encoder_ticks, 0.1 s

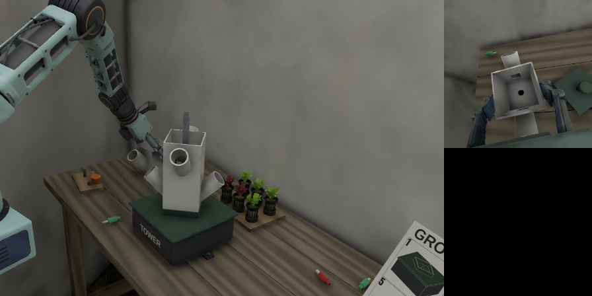R joints -6 54 19 91 -83 25 95, 694 173 73, 55 -4 -84, -11 -99 -2, 89. Torso joints 333. Base. Camera -216 -713 653, 76 51 -40, 58 -81 7
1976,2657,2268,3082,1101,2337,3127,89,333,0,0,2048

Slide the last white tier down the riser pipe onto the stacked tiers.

1979,2650,2273,3083,1111,2341,3115,82,333,0,0,2048
